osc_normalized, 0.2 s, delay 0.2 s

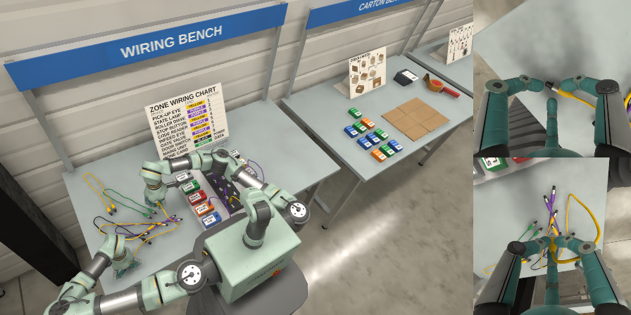R 435 177 190, 0 0 -100, -72 70 0, 8, tips 0 -11 146, 10 7 146, -11 7 146. L 320 395 14, 0 0 -100, 99 10 0, 30, tips 0 23 133, 20 -11 133, -20 -12 133. Base. Camera -242 334 1332, 49 -40 -77, -54 -84 9

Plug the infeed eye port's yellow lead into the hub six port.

[0.000, 0.000, 0.000, 0.000, 0.000, 0.000, 1.00, 0.000, 0.000, 0.000, 0.000, 0.000, 0.000, 0.000, 0.000, 0.000, 0.000, 0.001, -0.022, 0.000, 0.000, 0.000, 0.57, 0.000, 0.000, 0.000, 0.000, 0.000, 0.000, 0.000, 0.000, 0.000, 0.000, 0.000, 0.000]
